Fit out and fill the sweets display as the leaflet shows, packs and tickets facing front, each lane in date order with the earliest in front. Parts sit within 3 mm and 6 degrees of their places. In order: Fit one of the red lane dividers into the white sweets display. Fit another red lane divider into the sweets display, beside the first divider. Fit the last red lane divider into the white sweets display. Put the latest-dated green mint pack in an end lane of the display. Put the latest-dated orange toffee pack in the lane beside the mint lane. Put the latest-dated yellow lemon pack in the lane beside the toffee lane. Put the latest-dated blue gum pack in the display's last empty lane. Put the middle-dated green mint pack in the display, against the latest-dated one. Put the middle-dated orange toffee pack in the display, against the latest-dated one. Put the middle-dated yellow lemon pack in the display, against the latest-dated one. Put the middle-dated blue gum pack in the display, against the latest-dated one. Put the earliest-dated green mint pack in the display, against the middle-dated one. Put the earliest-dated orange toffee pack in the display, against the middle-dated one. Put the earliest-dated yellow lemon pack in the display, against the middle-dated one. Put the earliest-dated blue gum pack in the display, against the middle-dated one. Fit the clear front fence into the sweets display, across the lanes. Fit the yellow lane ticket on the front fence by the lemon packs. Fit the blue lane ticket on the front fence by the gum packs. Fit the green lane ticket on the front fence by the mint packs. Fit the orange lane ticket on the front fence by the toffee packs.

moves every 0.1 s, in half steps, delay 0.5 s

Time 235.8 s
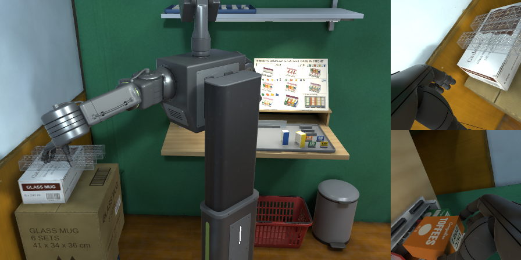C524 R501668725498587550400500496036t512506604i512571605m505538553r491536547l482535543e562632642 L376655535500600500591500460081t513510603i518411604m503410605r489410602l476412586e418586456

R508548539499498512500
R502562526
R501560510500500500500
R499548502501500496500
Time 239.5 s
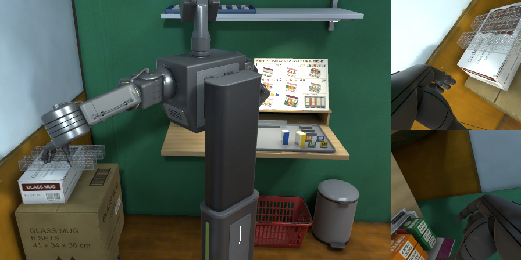C524 R503643711495586550400497495042t512502604i512577605m505536562r491534554l481534549e577627639 L376655535500600500591500460081t513510603i518411604m503410605r489410602l476412586e418586456

hold
Rl501499500
hold
hold
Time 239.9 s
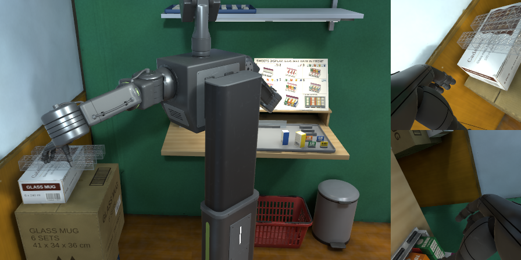C524 R504642691494586550400496495042t512502604i512577605m505536562r491534555l482533550e584629630 L376655535500600500592500460081t513510603i518411604m503410605r489410602l476412586e418586457

B501494496
B503484488
B504472480
B506461472
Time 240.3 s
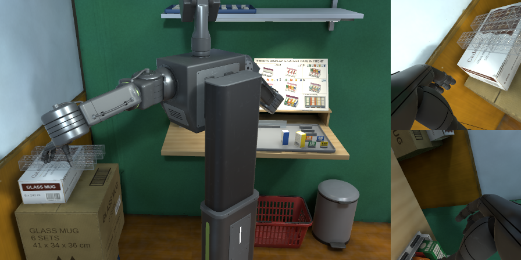C524 R504643690494587550400496495042t512502604i512577605m505536562r491534555l482533550e585630629 L376655535500600500592500460081t513510603i518411604m503410605r489410602l476412586e418586457

B507452466
R507502504 B507446461
B508441457
B508439455
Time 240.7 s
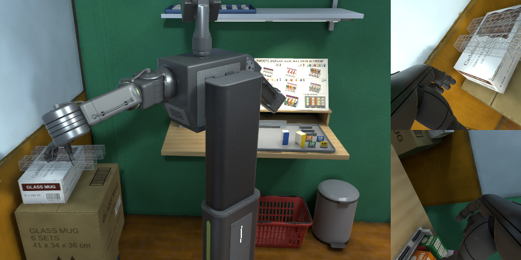C524 R512642694496586550400497498042t512502604i512577605m505536562r491534555l482532550e592629632 L380656543501600501590500457081t513510603i518411604m503410605r489410602l476412586e419586465

B508438456
B508441457
B508445460
B507452465
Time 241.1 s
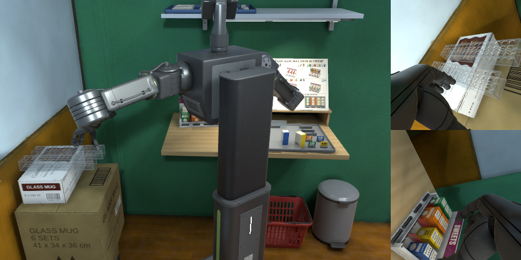C524 R542643709501587550400496508042t512502604i512577605m505536562r491534555l482532550e610629638 L395655573500600500585500448081t513510603i518411604m503410605r489410602l476412586e424586485

B505460472
B504471479
B503482487
hold
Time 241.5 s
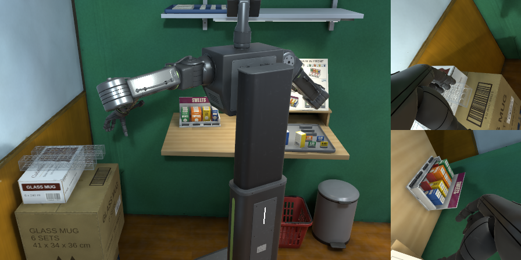C524 R587643725508587549403496522042t512502604i512577605m505536562r491534555l482532550e647629644 L421655611500600500577500436081t513510603i518411604m503410605r489410602l476412586e439586524

hold
hold
hold
hold
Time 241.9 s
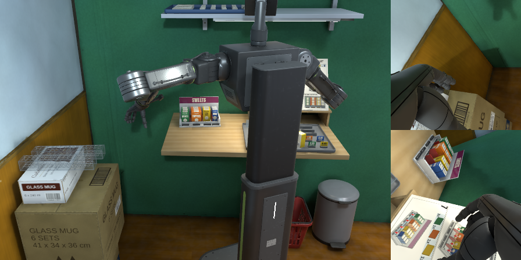C524 R608643729511587548404496529042t512502604i512577605m505536562r491534555l482532550e663629645 L436655627500600500572500431081t513510603i518411604m503410605r489410602l476412586e448586539

R508502498497496501500t500501500
R519502482490480501500t500503500i500498500
R536500461480458501500t501508501i501493501m500500499r500500499l500500499e544450491
R553502442470434502500t500502500i500499500m500501500r500500501l500501500e568408495
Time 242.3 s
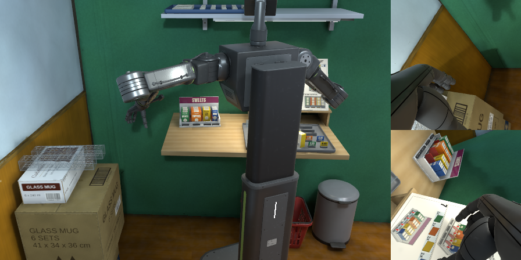C524 R607642729512587549404496529042t512502604i512577605m505536562r491534555l482532550e663629645 L435656627501600500572500431081t513510603i518411604m503410605r489410602l476412586e448586539

R567500429462418499500t500506500i500495500m500500499r500500499e577372508
R571500422457410496500t500497500i500502500m500500501r500500501l500500501e567348526
R568500423458410491500i500501500e549342538
R553498435465424491500e528358545
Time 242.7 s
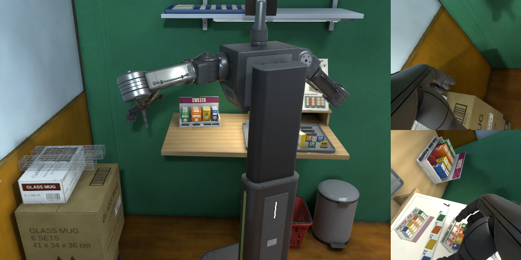C524 R610643727507589545402498520038t512505604i513574606m505536562r491534555l482532550e666627645 L435655627500600500572500431081t513510603i518411604m503410605r489410602l476412586e448586539

R538498446473440489500e514386536
R527500453481454489500e504408534
R524500456483460489500
R518502459485462490500
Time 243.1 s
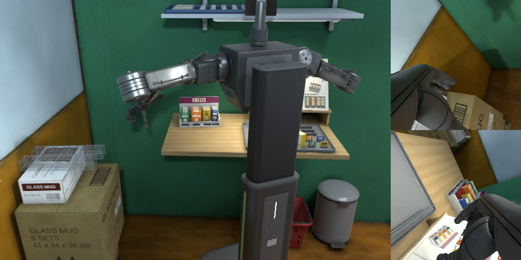C524 R620644714493597525404500473037t512506605i513573606m505536562r491534555l482533550e677605647 L435655627500600500572500431081t513510603i518411604m503410605r489410602l476412586e448586539

R500504464487462494500
R502504472492470497500e479390542 Le498500499
R511500476498480499500e480392530
R522496478501486498500e487418513
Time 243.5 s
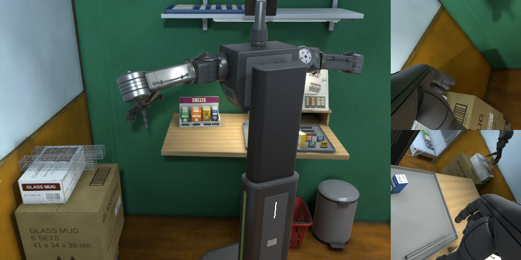C524 R625644706493599510416500446039t513504605i513574606m505536563r491534556l482533550e679589652 L435655627500600500572500431081t513510603i518411604m503410605r489410602l476412586e448586539

R520496477503486499500e494446498
R516498477502484501500e493470503
R512500479502482501500e494476501
R508500481501482503500e496486502
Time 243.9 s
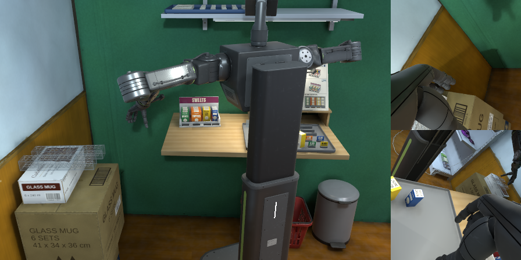C524 R626645701494600504428499431039t513504605i513574606m505536563r491534556l482533550e676575658 L435655627500600500572500431081t513510603i518411604m503410605r489410602l476412586e448586539

R506500480502482501500
R506500480502482501500
R506500480502482501500
R508502462502468504500e493472500
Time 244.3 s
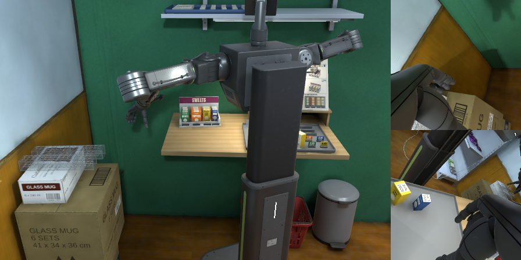C524 R629645698494600505434500425039t513504605i513574606m505536563r491534556l482533550e675568658 L435655627500600500572500431081t513510603i518411604m503410605r489410602l476412586e448586539

R512504431504442508500e487452498
R517506403504418512500e488446492
R516508386504404515500e492452487
R514510385502398516500e491462492
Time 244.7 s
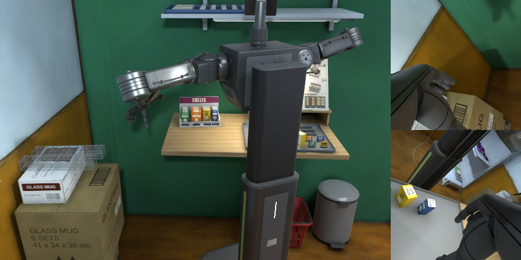C524 R629645695493600505441500420039t513504605i513574606m505536563r491534556l482533550e675566658 L435655627500600500572500431081t513510603i518411604m503410605r489410602l476412586e447586540

R513518394499396516500e484468506
R513532405497402515500e483486518
R510550413496414514500e491512525
R507578425495436511500e504558527
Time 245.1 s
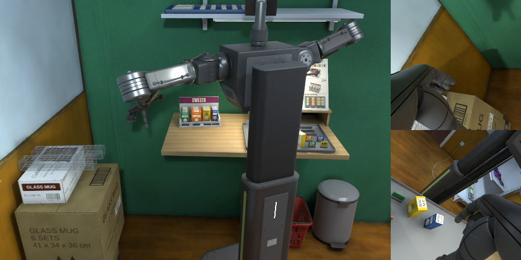C524 R631646682485599504477500403039t513504605i513574606m505536563r491534556l482533550e673558656 L435655627500600500572500431081t513510603i518411604m503410605r489410602l476412586e448586539

R507610440496462507500e523608516
R504618457e529628503
R502602475502494501500e526620491
R503576488e521596483
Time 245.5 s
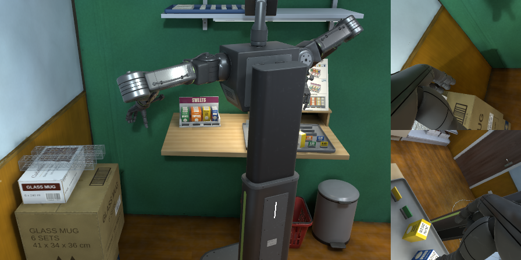C524 R633651666478597493531500405039t513504605i513574606m505536563r491534556l482533550e671555658 L435655627500600500572500431081t513510603i518411604m503410605r489410602l476412586e448586539

R503560495
R501542498501502498500
R501524498
hold
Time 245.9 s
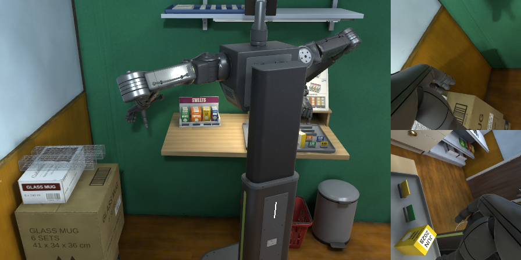C524 R633669658476596487547499412039t513504605i513574606m505536563r491534556l482533550e675573660 L435655627500600500572500431081t513510603i518411604m503410605r489410602l476412586e448586539

hold
hold
hold
R499510497
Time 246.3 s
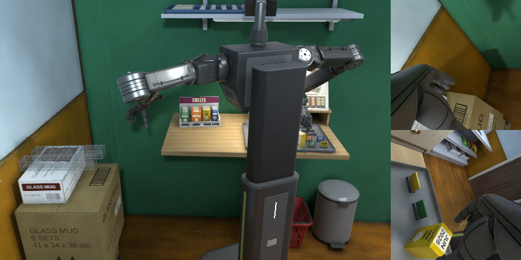C524 R634677657477596488547500412039t513504605i513574606m505536563r491534556l482533550e679588652 L435655627500600500572500431081t513510603i518411604m503410605r489410602l476412586e448586539

R498518499e496516502
R497526501e492516512
R497528501e493518510
R499522502e494512508
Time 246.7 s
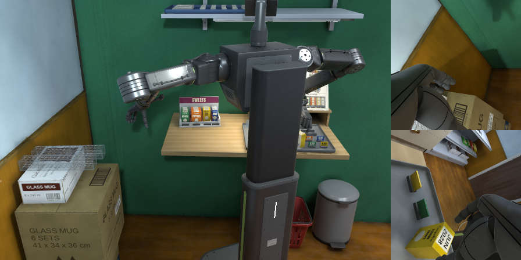C524 R634677657477597488547500412039t513504605i513574606m505536563r491534556l482533550e679590651 L435655627500600500572500431081t513510603i518411604m503410605r489410602l476412586e448586539

hold
R501504498
hold
hold
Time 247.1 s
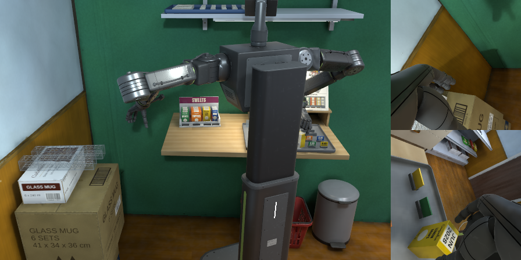C524 R633681657477597488547500412039t513504605i513574606m505536563r491534556l482533550e678592652 L435655627500600500572500431081t513510603i518411604m503410605r489410602l476412586e448586539

hold
Rt500503500i500497500
Rt500509500i500491500
Rt500510500i500490500
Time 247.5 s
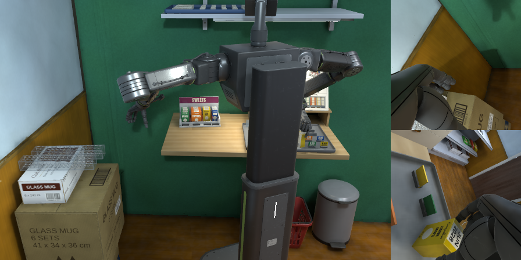C524 R633682657477597488547500412039t513504605i513574606m505536563r491534556l482533550e678593653 L435655627500600500572500431081t513510603i518411604m503410605r489410602l476412586e448586539

Rt500503500i500498500m500500499l500500499
Rt501508499i501492499m500500498r500500498l500500498
Rt501513498i501487498m500500497l501500498
Rt501513498m500500497r500500497l501501498
Rt500514497i501485497m500500497l501501498
Rm500500497r500500498
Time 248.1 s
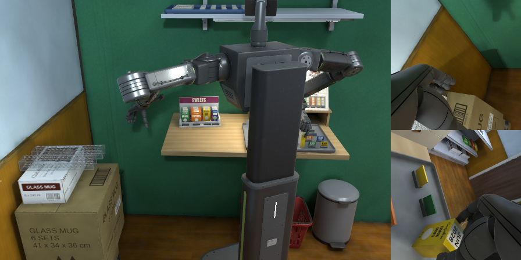C524 R633682657477597488547500412027t513512605i513566606m505536563r491534556l482533550e678593653 L435655627500600500572500431081t513510603i518411604m503410605r489410602l476412586e448586539

Rt500514498r500500498l500500498
Rm500500497r500500498l500500498
hold
Rm500500497r500500498l500500498
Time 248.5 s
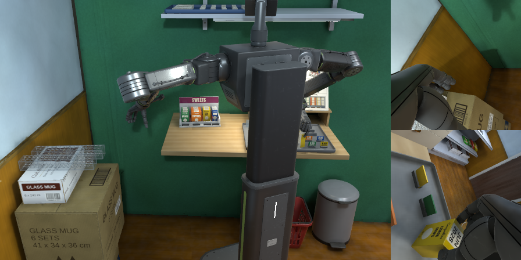C524 R633682657477597488547500412025t513514605i513565605m505537560r491534553l482533548e678593653 L435655627500600500572500431081t513510603i518411604m503410605r489410602l476412586e448586539

hold
R501490498
R501474498m500501499r500501498l500501499
R498448499
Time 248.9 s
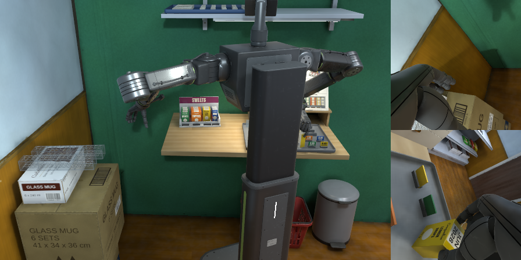C524 R633682657477597488547500412025t512513605i512565605m505537555r492534551l482534545e678593653 L435655627500600500572500431081t513510603i518411604m503410605r489410602l476412586e448586539

R498420499
R484402502500506500500
R456398504502518501500
R421416510502534504500
R386446515503552507500
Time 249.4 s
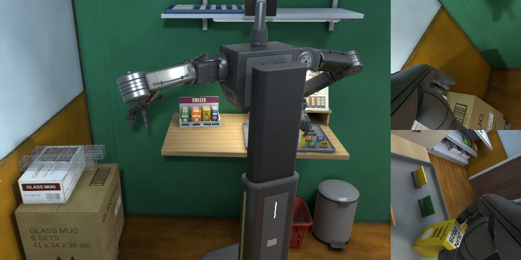C524 R633680657477597488547500412025t512513605i512565605m505537554r492534549l482534544e678590653 L435655627500600500572500431081t513510603i518411604m503410605r489410602l476412586e448586539

R361474520504566508500
R347490523504572508500
R342496524506574509500
R340498523507574507500e458618527
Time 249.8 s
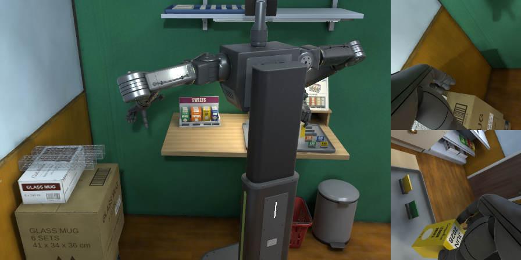C524 R629665658477597490542501409025t512513605i512565605m505538553r492535548l482535543e678579654 L435655627500600500572500431081t513510603i518411604m503410605r489410602l476412586e448586539

R339498522509574508500
R337498524510574507500e431604543
R338498527510574507500e415604544
R339496532511578505500e401604544
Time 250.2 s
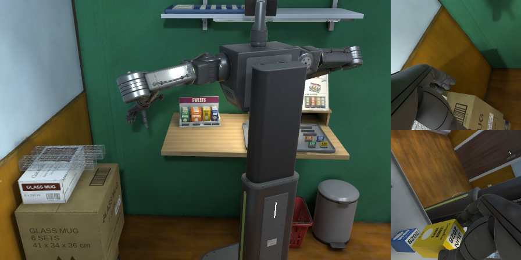C524 R607661662473596502508505400025t512513605i512565605m505538553r492535548l482535543e676595656 L435655627500600500572500431081t513510603i518411604m503410605r489410602l476412586e448586539

R341496543509580504500e388592548
R345496555507580504500i502487498m500500499r500501499l500501499e379576552
R352496570502576504500e376548559
R361496585497568505500e377534555
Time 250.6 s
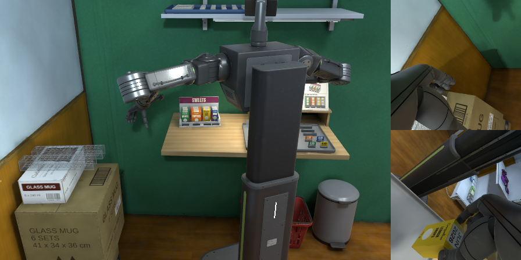C524 R585661666474595516472509404025t512513605i512565605m505538553r492535548l482535543e669609660 L435655627500600500572500431081t513510603i518411604m503410605r489410602l476412586e448586539

R373496600494560506500
R384496613492558509500
R394496619492556509500
R401496626491558511500
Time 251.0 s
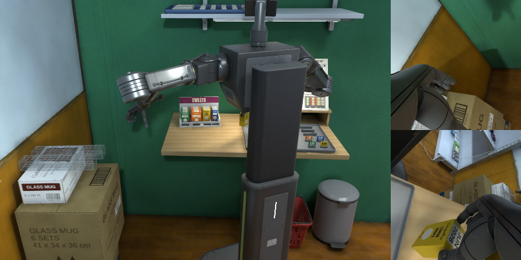C524 R557661676486594532431513429025t512513605i513565605m505538553r492535547l482535543e647626671 L435655627500600500572500431081t513510603i518411604m503410605r489410602l476412586e448587539

R407500628491556511500
R416508629492556512500
R430522619496548509500
R451538602
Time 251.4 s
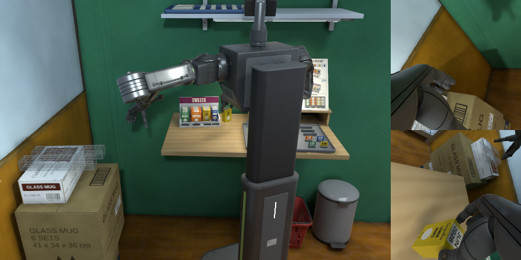C524 R536661692495595531410509457025t512513605i513565605m505538552r492536547l481536542e628630678 L435656627500600500572500431081t513510603i518411604m503410605r489410602l476412586e448586539

R472542575
R487532544501506503500t502515498
R497516519
hold
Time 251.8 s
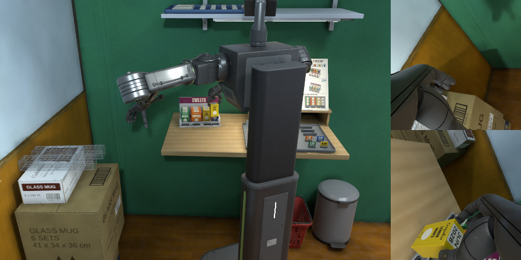C524 R522662714499597526401502486025t512513605i513565605m505538552r492536547l481536542e611630681 L435656627500600500572500431081t513510603i518411604m503410605r489410602l476412586e448586539

hold
hold
R507510519503502509500
R512524537504504519500
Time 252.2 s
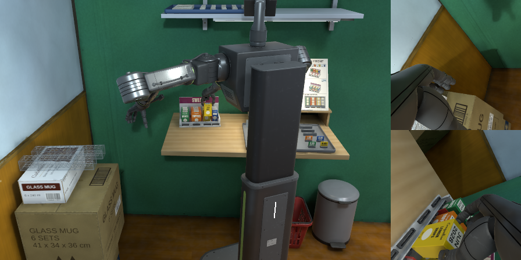C524 R517667725500597525400501496025t512513605i513565605m505538552r492536547l481536542e605629681 L435656627500600500572500431081t513510603i518411604m503410605r489410602l476412586e448586539

R513546538
R509560526
R505558511t501513498i500487498
R501546503503502499500
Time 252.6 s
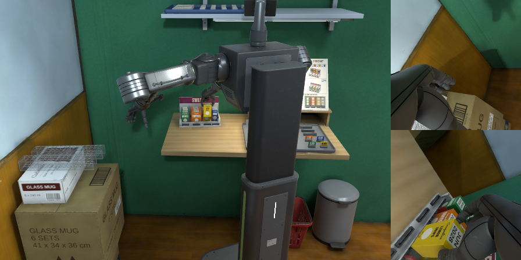C524 R517668726499597525400500496025t513514605i513565605m505538552r492536547l481536542e605629681 L435656627500600500572500431081t513510603i518411604m503410605r489410602l476412586e448586539

R500526500
R501512498501500498500
Rt501512498i502488498
Rt501511498
